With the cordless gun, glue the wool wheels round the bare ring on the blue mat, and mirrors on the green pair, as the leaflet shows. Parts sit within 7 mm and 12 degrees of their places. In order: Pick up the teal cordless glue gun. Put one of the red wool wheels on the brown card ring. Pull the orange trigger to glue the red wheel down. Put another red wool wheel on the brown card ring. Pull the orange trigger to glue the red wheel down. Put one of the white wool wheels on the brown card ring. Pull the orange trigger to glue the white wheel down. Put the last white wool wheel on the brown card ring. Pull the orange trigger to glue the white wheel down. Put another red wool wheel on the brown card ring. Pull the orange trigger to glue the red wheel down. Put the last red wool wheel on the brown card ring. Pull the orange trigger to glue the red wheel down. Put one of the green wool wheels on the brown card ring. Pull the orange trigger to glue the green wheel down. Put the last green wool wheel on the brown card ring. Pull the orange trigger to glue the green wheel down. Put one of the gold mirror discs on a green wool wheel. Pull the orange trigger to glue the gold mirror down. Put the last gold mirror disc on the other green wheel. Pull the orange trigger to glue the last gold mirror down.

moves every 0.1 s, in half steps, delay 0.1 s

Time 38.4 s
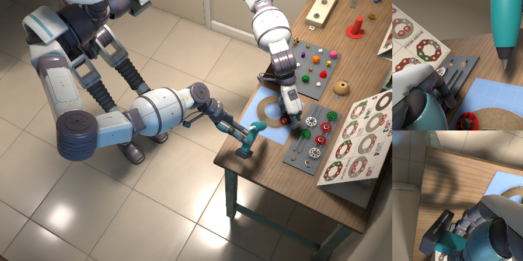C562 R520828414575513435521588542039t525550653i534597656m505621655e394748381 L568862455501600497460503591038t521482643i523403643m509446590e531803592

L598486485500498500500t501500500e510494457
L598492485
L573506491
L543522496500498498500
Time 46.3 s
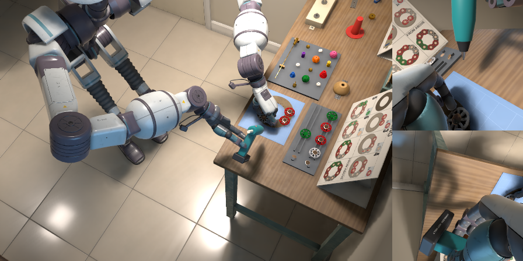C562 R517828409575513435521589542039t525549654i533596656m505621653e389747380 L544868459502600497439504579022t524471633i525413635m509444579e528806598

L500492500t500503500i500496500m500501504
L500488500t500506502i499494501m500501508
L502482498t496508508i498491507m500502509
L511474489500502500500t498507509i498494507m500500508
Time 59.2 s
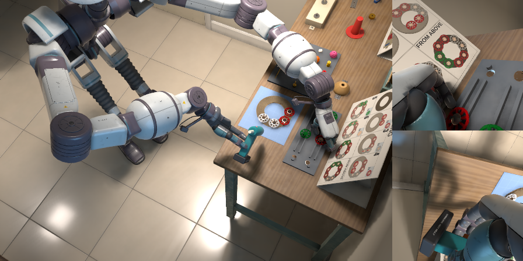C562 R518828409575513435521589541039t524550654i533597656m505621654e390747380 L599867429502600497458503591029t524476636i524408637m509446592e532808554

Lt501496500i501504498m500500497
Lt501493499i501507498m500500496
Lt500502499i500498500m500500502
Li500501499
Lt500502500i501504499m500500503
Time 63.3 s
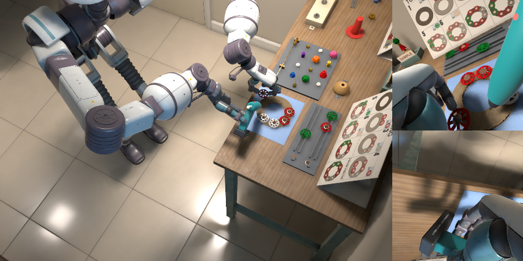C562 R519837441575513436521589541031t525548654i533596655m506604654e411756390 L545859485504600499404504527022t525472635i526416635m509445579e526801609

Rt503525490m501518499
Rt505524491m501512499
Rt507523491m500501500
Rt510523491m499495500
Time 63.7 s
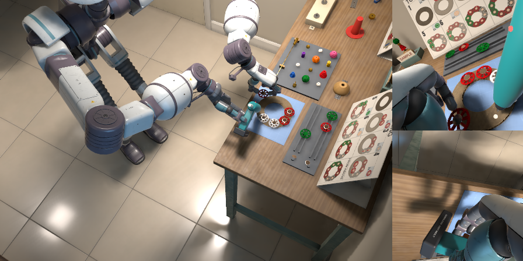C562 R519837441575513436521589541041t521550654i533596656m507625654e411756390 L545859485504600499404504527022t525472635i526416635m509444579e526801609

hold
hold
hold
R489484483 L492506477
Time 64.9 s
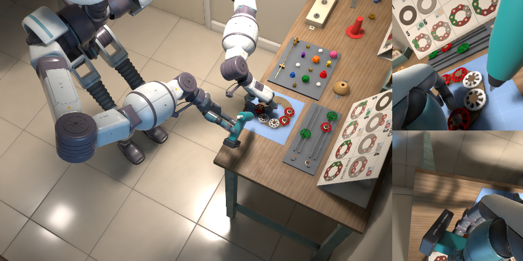C562 R509828425575513435522588543039t525550654i534597656m506621654e392749381 L540869471503600500404503526022t525472635i526416635m509444579e527811594

hold
hold
hold
L500502500t500496499i501507497
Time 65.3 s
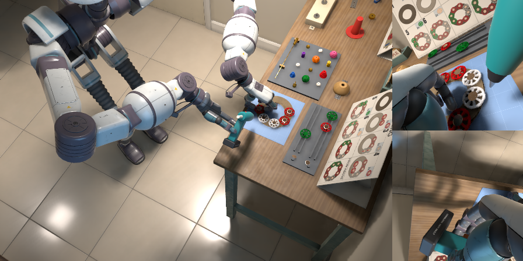C562 R509828425575512435522588542039t525550654i534597656m506621654e392749381 L540869471503600499404503526021t525472634i526416635m509444579e527811595

Lt500499499i500503499
L500500500t500501500i500499500
L500498500
Lt500502500i500499500
L500494500i500498500
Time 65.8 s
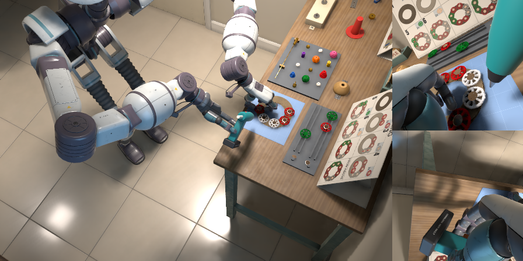C562 R509828425575513435522588542039t525550654i534597656m506621654e392749381 L540869471503600499404503526022t525473634i526416635m509444579e527811595

L500488500t500503500i499496500m500500501
L502482498t499505503i498492502m500501507
L515476493500506500500t497508508i497491507m500502509
L531470487500512500500t497506508i497491509m500501509
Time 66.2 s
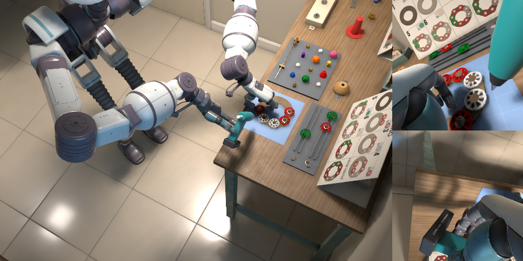C562 R509828425575512435522588542039t525550654i534597656m506621654e392749381 L541867471503600499404503526028t524476635i525411635m509445581e527811594

L554470477500520500500t497502504m500500507e510472503
L573474470500526500500t498500502
L588482464498530500500t499500501
L596490458498532500500t500500501m500500501
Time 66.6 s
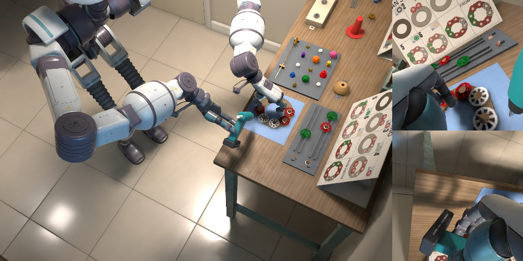C562 R509828425575512435522588542039t525550654i534597656m506621654e392749381 L553860466503600500409503541037t520482643i522402644m509446592e529805594

L600496457498534500500t502500500e508488483
L602494457498534500500m500500501e510486475
L602494459498532500500e511488469
L600496459496532500500e510494459
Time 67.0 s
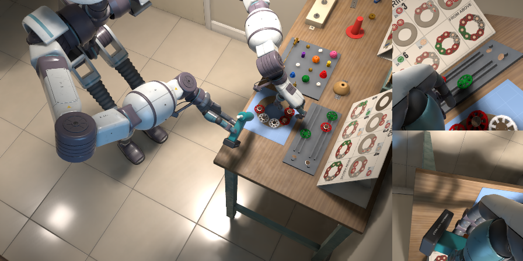C562 R509828425575513435522588542039t525550654i534597656m506621654e392749381 L573859458502600499421502562037t522481643i522402644m509446593e532803588

L600496457496534498500e508498453
L600496457496534498500e509496441
L596496458498532498500
L590498462498528498500
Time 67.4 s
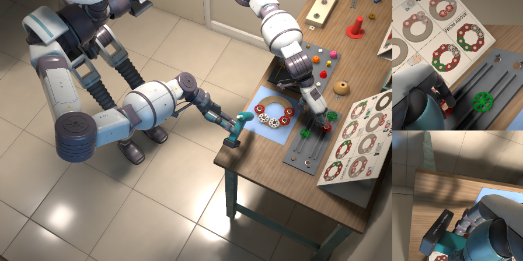C562 R509828425575513435522588542039t525550654i534597656m506621654e392749381 L594858449502600498438503578037t522481643i522402644m509446593e534802575

L565512472498520500500
L540524484498512500500
L517520493
L504508498
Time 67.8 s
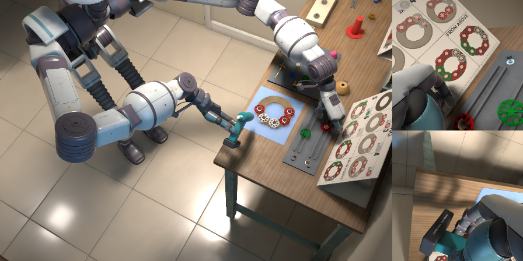C562 R509829425575513435522588542039t525550654i534597656m506621654e392749381 L606861444501600497449503586037t522481643i522402644m509446593e534804566

hold
hold
hold
hold
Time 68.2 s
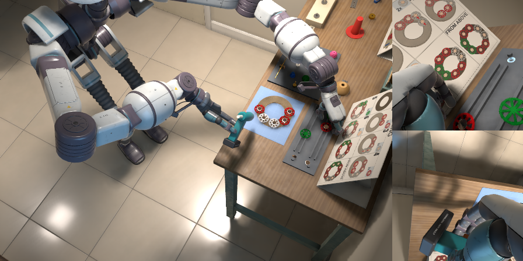C562 R509828425575512435522588542039t525550654i534597656m506621654e392749381 L606861444502600497449503586037t522481643i522402644m509446593e534804566

hold
L500500500
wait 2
L500512500t501497494i501504494
L500524500t502496492i502505492
L500530500t502496492i502504493
L500524500t500498500i500501500m500500499
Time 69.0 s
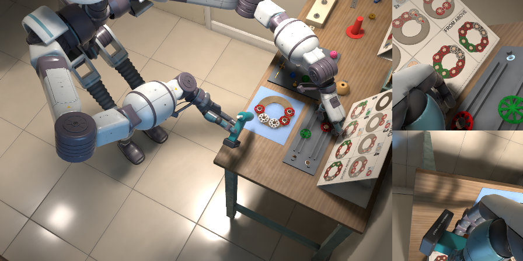C562 R509828425575512435522588542039t525550654i534597656m506621654e392749381 L606864444502600497449503586032t523478638i524406639m509446593e534805566

L500514500t500500499i500500499m500499500
Lt500500501i500502499
Lt501497500i501505498m500500498
Lt500500498i500500499m500501500
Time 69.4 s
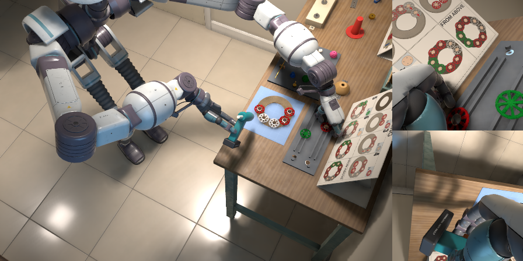C562 R509828425575513435522588542039t525550654i534597656m506621654e392749381 L606867444502600497449503586030t524477636i524408636m509445593e533806565

Lt500499497i500500499m500500501
Lt500497498i500502500
Lt500493499i500505500
Lt500490500
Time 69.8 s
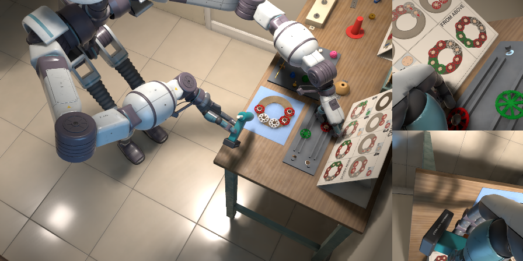C562 R509828425575512435522588542039t525550654i534597656m506621654e392749381 L606867444502600497449503586026t524474633i525411635m509445593e533806565

Lt500496500i501505500
Lt500502499i500502499m500500499
Lt501501498i501504498m500500497
Lm500501496
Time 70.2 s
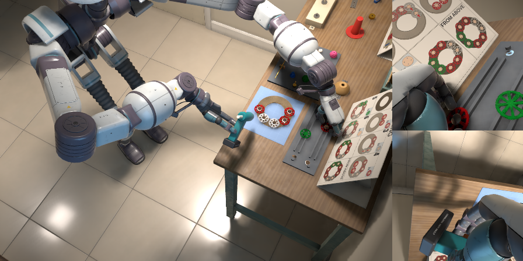C562 R509828425575512435522588542039t525550654i534597656m506621654e392749381 L606867444502600497449503586022t524472633i525414635m509445592e533806565

L498498500t500496499i500504499m500500496
L494480503500502498500m500500496
L487462511t500495499i501505499m500500496
L469454533500504500500t500495499i501507498m500500496e505476557
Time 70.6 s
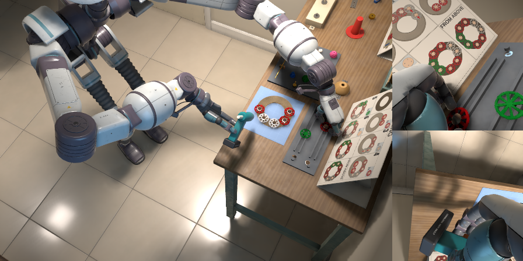C562 R509829425575513435522588542039t525550654i534597656m506621654e392749381 L605865444503600497449504586021t524471633i525414635m509445587e533806566

L447462555500504502500t500494499m500500496e502476585
L431478570500506502500e495480604
R501498506 L423492575500506502500t500492498i501509498m500500496e488484605
R516502526 L421500577500508502500e485482603
